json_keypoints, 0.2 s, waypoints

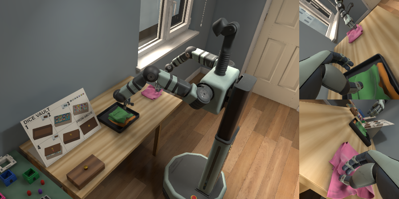R 533 -148 20, 0 16 -99, 13 98 16, 10, tips 13 28 105, 20 51 105, 5 51 105, -8 34 55. L 518 291 143, 3 -8 -100, -34 94 -9, 40, tips 13 -13 104, 20 -66 105, 5 -66 105, -9 -33 55. Base. Camera -263 1276 1194, 41 -67 -62, -82 -57 8
{"right": {"points": [533.0, -167.2, 138.0, 531.2, -162.4, 17.2, 535.1, -133.4, 21.9], "thumb": [12.9, 28.3, 104.7], "index": [19.6, 50.6, 105.2], "middle": [5.4, 50.6, 105.5], "ring": [-8.4, 34.2, 55.1]}, "left": {"points": [514.2, 301.1, 262.4, 507.8, 319.5, 140.2, 528.3, 263.4, 145.4], "thumb": [12.5, -13.2, 104.4], "index": [19.9, -65.9, 105.4], "middle": [5.3, -65.7, 105.5], "ring": [-8.6, -33.5, 55.4]}, "base": [0.0, 0.0, 0.000]}

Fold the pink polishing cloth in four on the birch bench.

{"right": {"points": [533.6, -167.6, 137.7, 531.7, -162.8, 16.9, 535.7, -133.0, 21.8], "thumb": [13.1, 27.8, 104.7], "index": [19.7, 51.2, 105.1], "middle": [5.4, 50.8, 105.7], "ring": [-8.4, 34.2, 55.3]}, "left": {"points": [514.2, 301.2, 262.4, 507.7, 319.6, 140.2, 528.3, 263.4, 145.4], "thumb": [12.6, -13.0, 104.4], "index": [19.8, -65.9, 105.4], "middle": [5.3, -65.1, 105.4], "ring": [-8.6, -33.4, 55.4]}}
